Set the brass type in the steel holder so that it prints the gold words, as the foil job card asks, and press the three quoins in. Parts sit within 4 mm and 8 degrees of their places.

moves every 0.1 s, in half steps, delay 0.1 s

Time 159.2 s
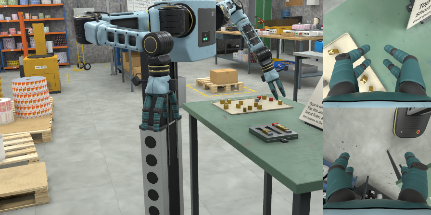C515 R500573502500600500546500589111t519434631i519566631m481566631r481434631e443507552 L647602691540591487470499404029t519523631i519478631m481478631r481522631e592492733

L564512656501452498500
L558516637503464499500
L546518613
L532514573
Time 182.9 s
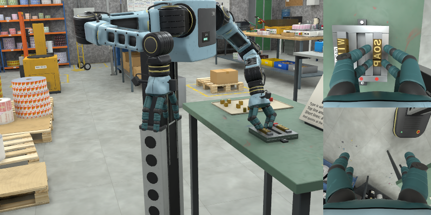C515 R500573502500600500546500589111t519434631i519566631m481566631r481434631e443507552 L604614605512591459404500473026t519522631i519479631m481483629r481517630e609548700

Lm500502499r500499499
Lm500501500r500500499
Lm500499500r500501500
hold
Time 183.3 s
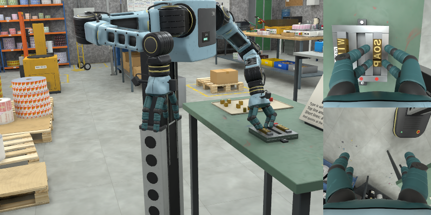C515 R500573502500600500546500589111t519434631i519566631m481566631r481434631e443507552 L604614605512591459404500473029t519523631i519478631m481483629r481518629e609548700

Lm500498501r500502501
Lm500496502r500504502
L500500500
Lm500497501
hold
L499494502r500501500
L499486502
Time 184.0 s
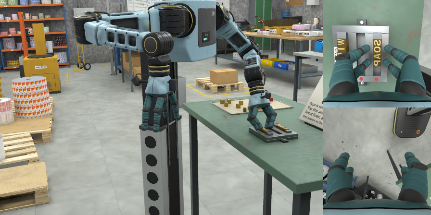C515 R500573502500600500546500589111t519434631i519566631m481566631r481434631e443507552 L604614604512591460404500473029t519523631i519478631m481478631r481522631e609548700

L499472502
L499456502
L509446524
L527448569500502500500
